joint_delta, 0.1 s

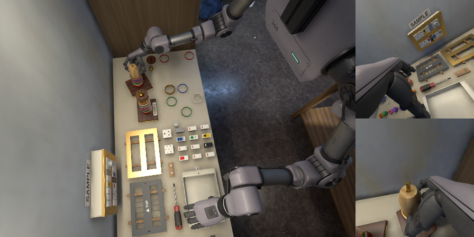R joints 4 18 81 26 -41 44, 538 -361 135, 27 53 -80, 80 -59 -12, 33, tips 16 13 114, 24 79 115, 5 45 63, -12 43 56, -28 40 51. L joints -9 25 121 18 -73 13, 433 359 258, 0 0 -100, -100 0 0, 96, tips 15 12 123, 26 -105 124, 5 -106 125, -16 -106 122, -40 -102 103. Torso joints 720. Base. Camera 505 304 1062, -11 -34 -93, -95 30 0

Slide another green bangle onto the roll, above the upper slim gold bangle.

R478531521529501504505t500495506i500505506m500499504r500498504l500499503 L500499500500500500500
